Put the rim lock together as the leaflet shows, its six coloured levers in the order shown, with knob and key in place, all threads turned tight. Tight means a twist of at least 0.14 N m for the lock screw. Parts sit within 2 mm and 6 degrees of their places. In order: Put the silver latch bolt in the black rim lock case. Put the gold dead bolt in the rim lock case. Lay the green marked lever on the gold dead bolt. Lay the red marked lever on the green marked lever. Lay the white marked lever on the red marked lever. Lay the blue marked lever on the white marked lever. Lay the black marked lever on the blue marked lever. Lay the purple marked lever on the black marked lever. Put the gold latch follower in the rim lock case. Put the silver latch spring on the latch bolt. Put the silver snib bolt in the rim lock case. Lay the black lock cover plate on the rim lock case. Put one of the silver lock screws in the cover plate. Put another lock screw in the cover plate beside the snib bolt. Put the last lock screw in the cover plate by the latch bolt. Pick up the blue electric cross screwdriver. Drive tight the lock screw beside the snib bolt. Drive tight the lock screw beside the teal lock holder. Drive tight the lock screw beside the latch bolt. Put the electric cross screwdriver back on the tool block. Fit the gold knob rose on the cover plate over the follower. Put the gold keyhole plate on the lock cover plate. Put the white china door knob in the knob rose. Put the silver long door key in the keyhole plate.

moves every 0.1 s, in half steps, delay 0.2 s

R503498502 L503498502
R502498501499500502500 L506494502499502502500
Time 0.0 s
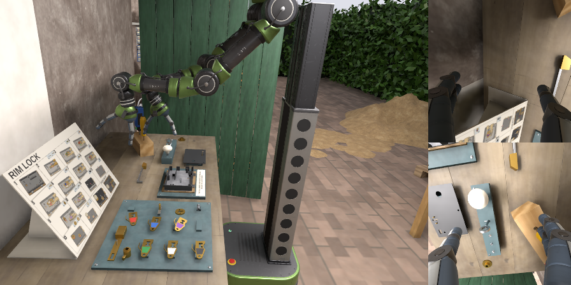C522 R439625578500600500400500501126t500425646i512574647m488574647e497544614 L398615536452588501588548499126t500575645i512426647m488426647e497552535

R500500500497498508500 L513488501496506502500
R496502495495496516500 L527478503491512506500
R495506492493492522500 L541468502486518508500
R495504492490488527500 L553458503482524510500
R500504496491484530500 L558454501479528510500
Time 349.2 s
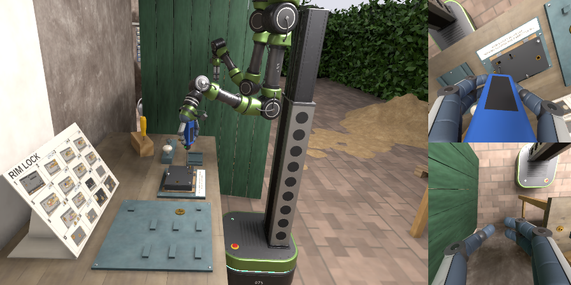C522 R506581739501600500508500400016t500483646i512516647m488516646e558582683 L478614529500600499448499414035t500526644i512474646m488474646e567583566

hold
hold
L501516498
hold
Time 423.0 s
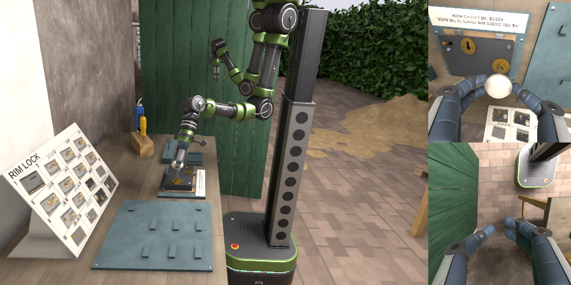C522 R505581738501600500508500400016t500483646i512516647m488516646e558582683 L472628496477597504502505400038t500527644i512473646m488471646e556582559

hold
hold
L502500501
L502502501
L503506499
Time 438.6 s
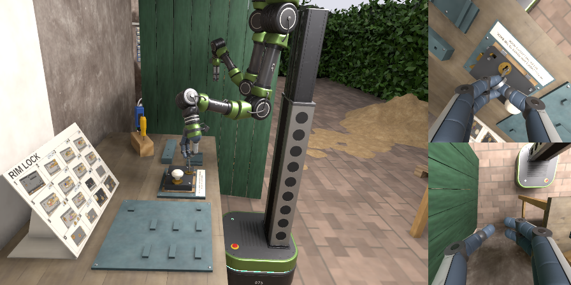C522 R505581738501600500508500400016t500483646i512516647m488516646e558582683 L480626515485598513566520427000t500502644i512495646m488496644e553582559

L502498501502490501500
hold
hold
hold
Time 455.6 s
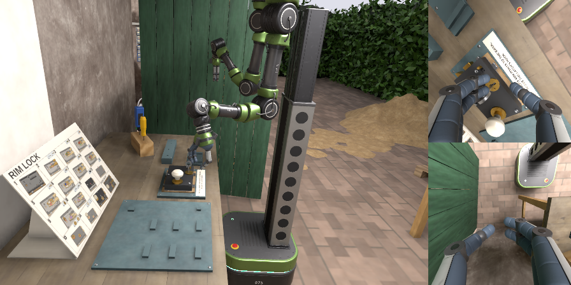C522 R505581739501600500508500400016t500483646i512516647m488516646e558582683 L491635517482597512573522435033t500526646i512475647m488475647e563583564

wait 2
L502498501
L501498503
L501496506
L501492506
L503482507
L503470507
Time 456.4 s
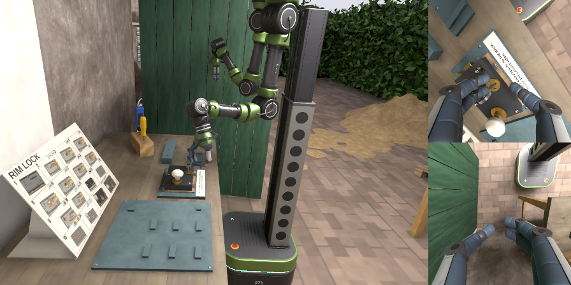C522 R505581739501600500508500400016t500483646i512516647m488516646e558582683 L490635518482597512573522435033t500526646i512475647m488475647e563583564

L503460507
L501456506
L501460503
L502470501
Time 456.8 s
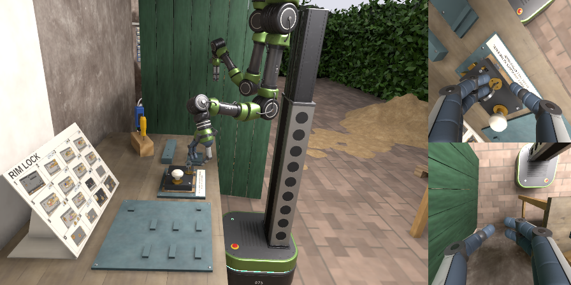C522 R505581739501600500508500400016t500483646i512516647m488516646e558582683 L491630519482598512573522435033t500526646i512475647m488475647e563583564

hold
hold
hold
hold
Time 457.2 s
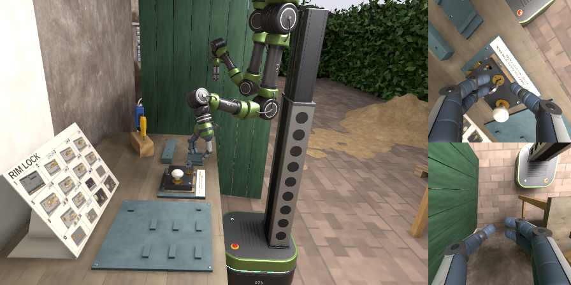C522 R505581739501600500508500400016t500483646i512516647m488516646e558582683 L490626519482598512573522435033t500526646i512475647m488475647e563583564

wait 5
L500502507
L498506518
L496514536
L495522549
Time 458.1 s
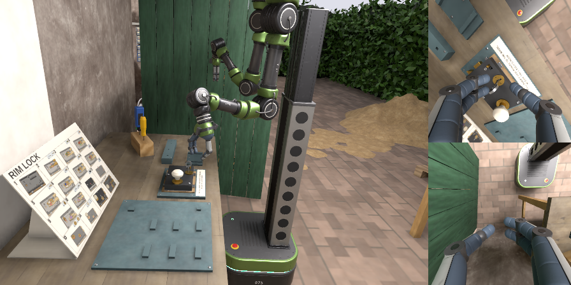C522 R505581738501600500508500400016t500483646i512516647m488516646e558582683 L490626520482597512573522435033t500526646i512475647m488475647e563583564

L496532554
L495540552
L496548536
L498554522
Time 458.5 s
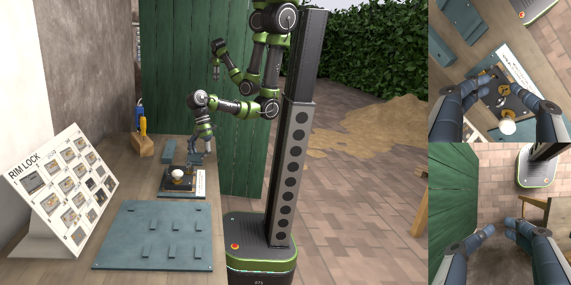C522 R505581739501600500508500400016t500483646i512516647m488516646e558582683 L489631529482598512573522435033t500526646i512475647m488475647e566583566

L501556510
L502550504
L502540501
L501528498
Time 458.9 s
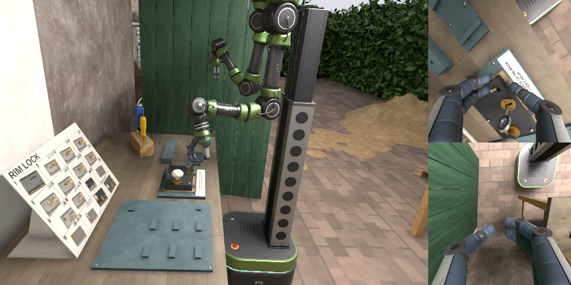C522 R505581739501600500508500400016t500483646i512516647m488516646e558582683 L489640532482598513573522435033t500526646i512475647m488475647e567583566

L501518498
L501510498
L503506499
hold
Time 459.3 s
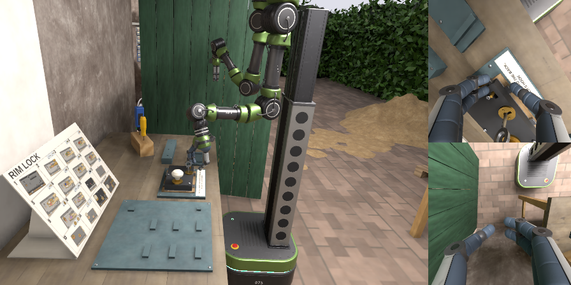C522 R505581739501600500508500400016t500483646i512516647m488516646e558582683 L488644531482597512573522435033t500526646i512475647m488475647e567583566

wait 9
L501500498
L500500496
L502498494
L502498494
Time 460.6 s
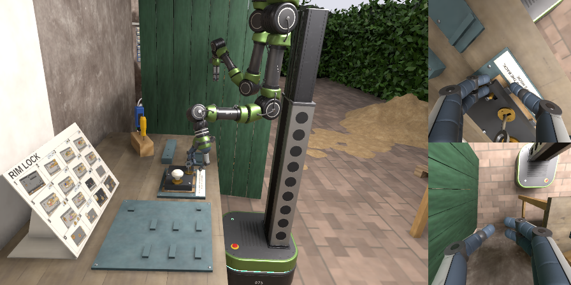C522 R505581739501600500508500400016t500483646i512516647m488516646e558582683 L489645531482597512573522435033t500526646i512475647m488475647e567583566

L502498494
hold
L502500497
L502500497
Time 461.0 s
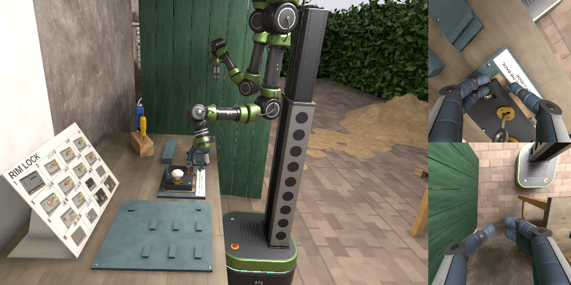C522 R505581739501600500508500400016t500483646i512516647m488516646e558582683 L488645530482597513573522435033t500526646i512475647m488475647e566583566

hold
hold
hold
hold
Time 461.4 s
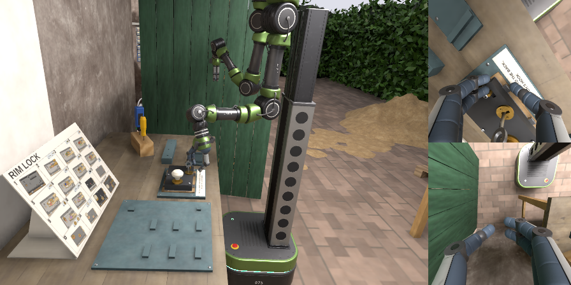C522 R505581739501600500508500400016t500483646i512516647m488516646e558582683 L488645530482597512573522435033t500526646i512475647m488475647e566583566

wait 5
L502498501
hold
L502494504499498502500
L503486507
L502470508498500503500
L503452507497500505500
L502436504496500507500
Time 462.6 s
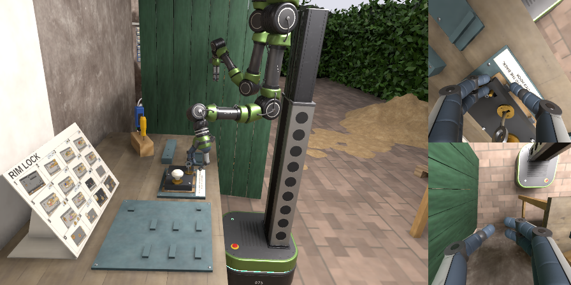C522 R505581739501600500508500400016t500483646i512516647m488516646e558582683 L488643531481597512573522436033t500526646i512475647m488475647e567583566

L502428504497498508500
L502428504497498508500
L502432504497500508500
L503446502496500507500
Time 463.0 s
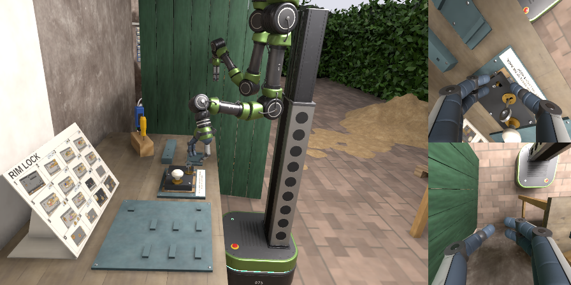C522 R505581739501600500508500400016t500483646i512516647m488516646e558582683 L488631532476597509573524436033t500526646i512475647m488475647e569583567

L502462501
L502480501
hold
hold
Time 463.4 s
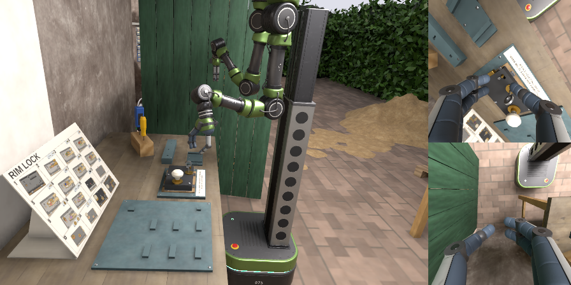C522 R505581739501600500508500400016t500483646i512516647m488516646e558582683 L488624532474596508572525435033t500526646i512475647m488475647e570583568

hold
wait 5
L505490496499504502500t500508500i500492500m500492500
L508478488497508501500t500517500i500483500m500484500
L514460478492516497500t500519500i500481500m500481500
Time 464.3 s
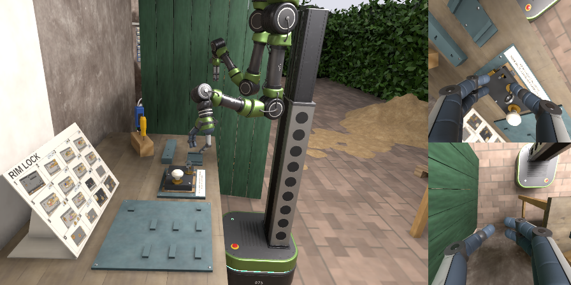C522 R505581739501600500508500400016t500483646i512516647m488516646e558582683 L488623532474596508572525435036t500527646i512474647m488474647e570583568

L521444468490526494500
L526432460489534491500
L530426453489538488500
L532424450489540488500
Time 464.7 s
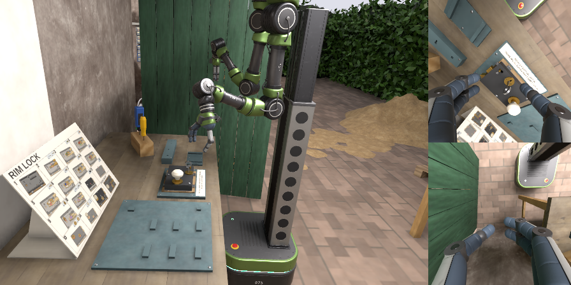C522 R505581739501600500508500400016t500483646i512516647m488516646e558582683 L491615527477597506563520425072t500545646i512456647m488456647e570583568

L534424448487540487500
L532424450489542488500
L532424450490542486500
L531424448490542486500
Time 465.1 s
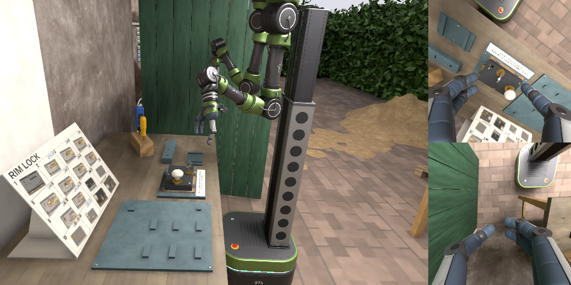C522 R505581739501600500508500400016t500483646i512516647m488516646e558582683 L497602518485599504544510411073t500546646i512456647m488455647e567583566

L532424450493542486500
L531426451493540486500
L529432455494538487500
L524446463495530490500
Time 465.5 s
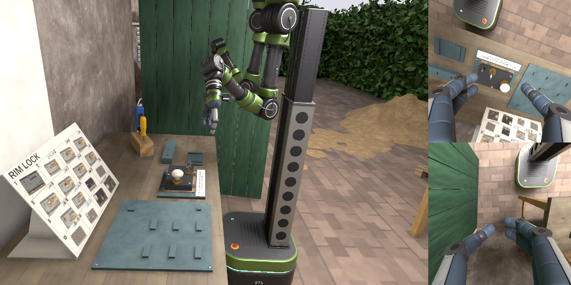C522 R505581739501600500508500400016t500483646i512516647m488516646e558582683 L502589510494600502521503402073t500546646i512456647m488455647e561583563

L519462474497522493500
L511478486498512496500
hold
hold
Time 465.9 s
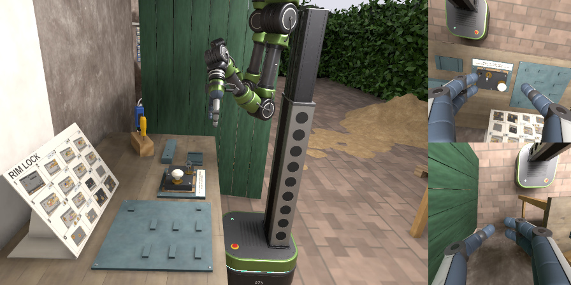C522 R505581738501600500508500400016t500483646i512516647m488516646e558582683 L505582505499600500506500400073t500546646i512456647m488455647e558582560

hold
hold
hold
hold
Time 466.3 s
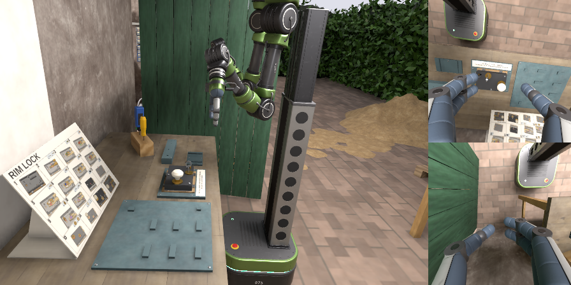C522 R505581739501600500508500400016t500483646i512516647m488516646e558582683 L505581504500600500506500400073t500546646i512456647m488455647e557582560

hold
hold
hold
hold
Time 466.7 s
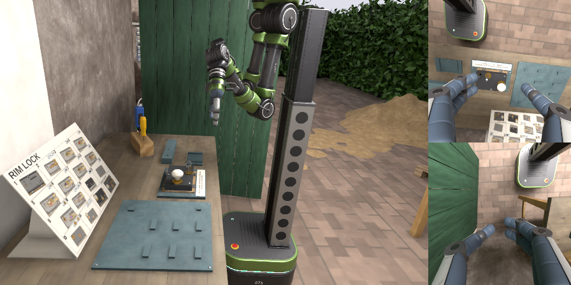C522 R505581738501600500508500400016t500483646i512516647m488516646e558582683 L505581504500600500506500400073t500546646i512456647m488455647e557582560

done
